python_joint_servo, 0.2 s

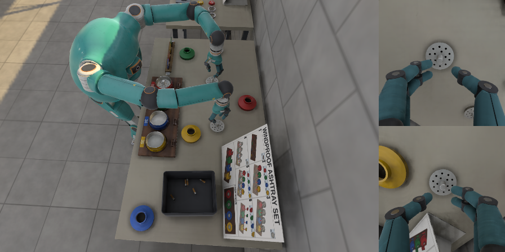R joints 117 39 -85 46 101 -89 -23, 670 -152 91, 1 0 -100, 58 82 0, 33, tips 0 -26 145, 12 25 146, -12 25 146. L joints 103 54 -63 87 -91 97 -149, 563 149 85, 0 1 -100, -91 42 0, 34, tips 0 26 146, 12 -25 146, -12 -25 147. Torso joints 401. Base. Camera 701 -698 992, -16 45 -88, 95 31 -1
right.servo_j([2.047, 0.689, -1.485, 0.800, 1.770, -1.548, -0.407])
right.gripper.move(0.033)
right.move_thumb(0.000, -0.026, 0.145)
right.move_index(0.012, 0.025, 0.146)
right.move_middle(-0.012, 0.025, 0.146)
left.servo_j([1.801, 0.935, -1.105, 1.516, -1.584, 1.699, -2.600])
left.gripper.move(0.034)
left.move_thumb(0.000, 0.026, 0.146)
left.move_index(0.012, -0.025, 0.146)
left.move_middle(-0.012, -0.025, 0.147)
torso.move(0.401)
base.move(0.000, 0.000, 0.000)

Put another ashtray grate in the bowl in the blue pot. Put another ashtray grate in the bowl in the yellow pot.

right.servo_j([2.024, 0.679, -1.483, 0.793, 1.760, -1.528, -0.410])
right.gripper.move(0.032)
right.move_thumb(0.000, -0.024, 0.145)
right.move_index(0.012, 0.023, 0.146)
right.move_middle(-0.012, 0.023, 0.147)
left.servo_j([1.772, 0.919, -1.119, 1.509, -1.611, 1.667, -2.602])
left.gripper.move(0.025)
left.move_thumb(0.000, 0.021, 0.146)
left.move_index(0.012, -0.020, 0.146)
left.move_middle(-0.012, -0.020, 0.147)
